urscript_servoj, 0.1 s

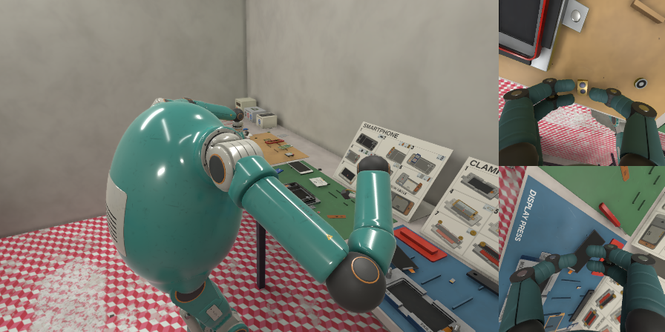R joints 6 69 11 128 68 -85 13, 387 -385 114, 38 9 -92, 86 33 39, 12, tips 0 -16 130, 12 14 131, -12 14 131. L joints 65 70 -66 61 -89 74 -78, 518 504 10, -1 0 -100, 14 -99 0, 18, tips 0 18 129, 12 -17 130, -12 -17 130. Torso joints 471. Base. Camera -296 -726 626, 53 74 -42, 81 -59 -2
servoj([0.1005, 1.2121, 0.1940, 2.2337, 1.1869, -1.4810, 0.2341]) # right
rq_move(231) # right
set_thumb([0.000, -0.016, 0.130]) # right
set_index([0.012, 0.014, 0.131]) # right
set_middle([-0.012, 0.014, 0.131]) # right
servoj([1.1339, 1.2245, -1.1443, 1.0620, -1.5464, 1.2912, -1.3608]) # left
rq_move(218) # left
set_thumb([0.000, 0.018, 0.129]) # left
set_index([0.012, -0.017, 0.130]) # left
set_middle([-0.012, -0.017, 0.130]) # left
set_torso([0.471])
set_base([0.000, 0.000, 0.0000])

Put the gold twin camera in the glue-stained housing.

rq_move(230) # right
set_thumb([0.000, -0.015, 0.130]) # right
servoj([1.1230, 1.2098, -1.1468, 1.0467, -1.5509, 1.2749, -1.3655]) # left
rq_move(217) # left
set_index([0.012, -0.017, 0.131]) # left
set_middle([-0.012, -0.017, 0.131]) # left
